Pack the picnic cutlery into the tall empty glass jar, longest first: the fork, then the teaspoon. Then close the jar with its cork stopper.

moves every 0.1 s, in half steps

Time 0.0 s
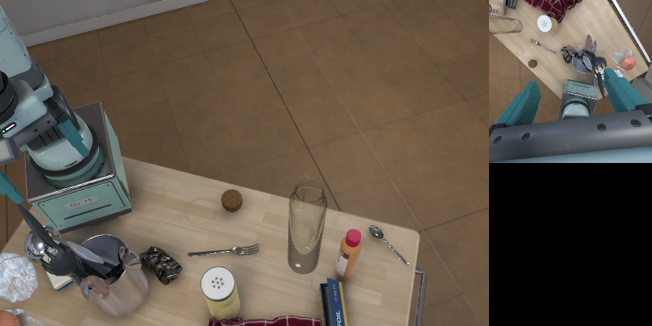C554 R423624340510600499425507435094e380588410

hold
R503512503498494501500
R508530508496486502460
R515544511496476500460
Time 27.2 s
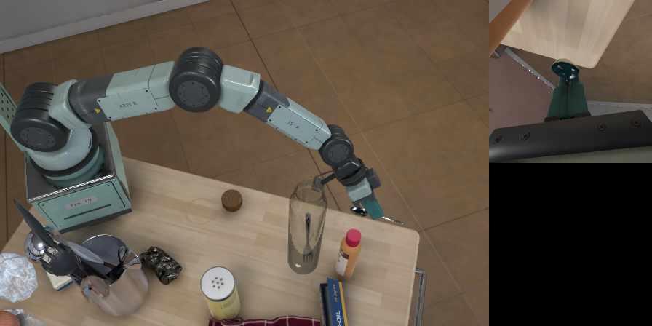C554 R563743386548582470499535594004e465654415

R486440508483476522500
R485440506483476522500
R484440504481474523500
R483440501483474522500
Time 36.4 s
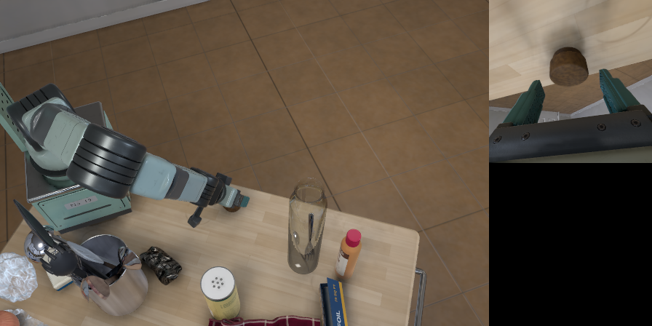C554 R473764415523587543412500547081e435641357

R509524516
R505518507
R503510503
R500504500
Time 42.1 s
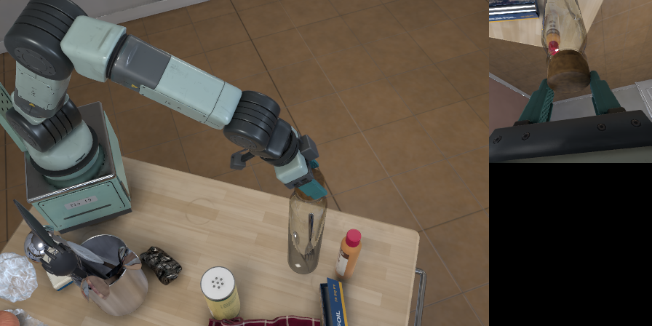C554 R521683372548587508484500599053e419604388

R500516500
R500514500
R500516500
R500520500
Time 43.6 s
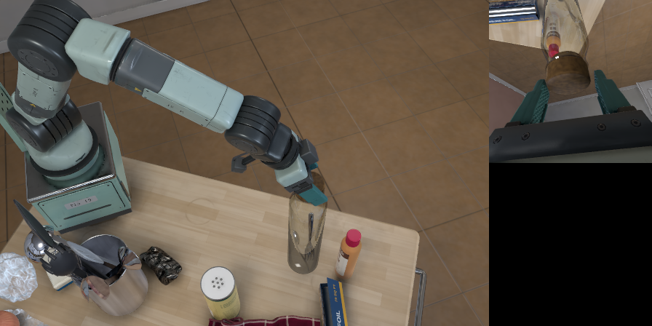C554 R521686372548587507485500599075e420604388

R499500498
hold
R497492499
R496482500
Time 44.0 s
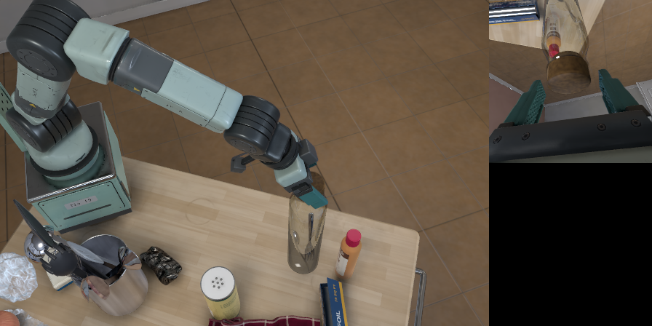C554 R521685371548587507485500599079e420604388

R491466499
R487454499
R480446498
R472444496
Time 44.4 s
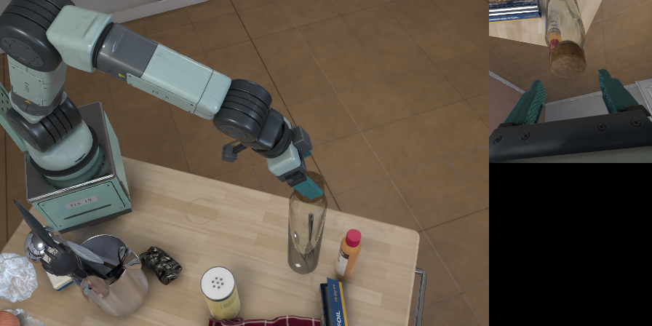C554 R517675371548587507485500599079e415601390

R470446495
R472450494
R477462497
R487478499
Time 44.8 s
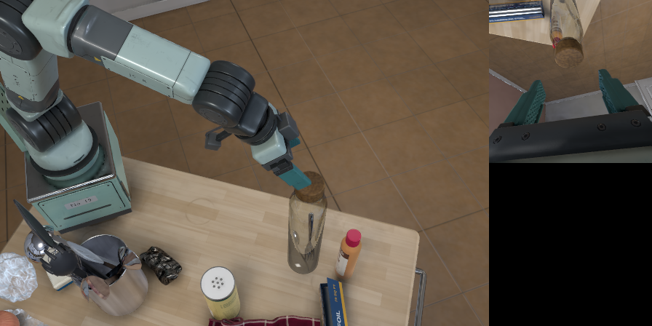C554 R512665370548587507485500599079e409597393

R494490500
hold
hold
hold
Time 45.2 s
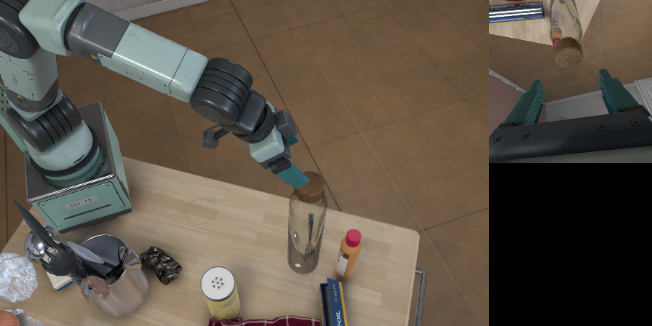C554 R511665370548587508485500599079e408597394

hold
hold
hold
hold
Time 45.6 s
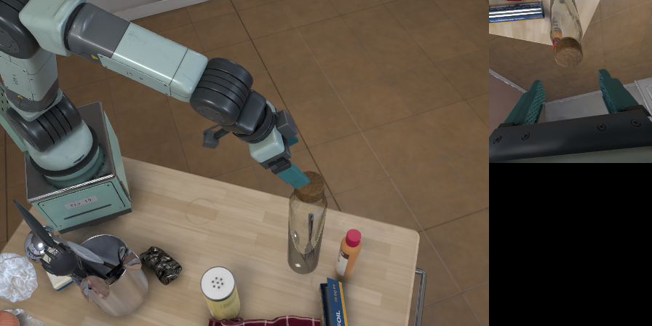C554 R511665370548587507485500599079e408597394

done
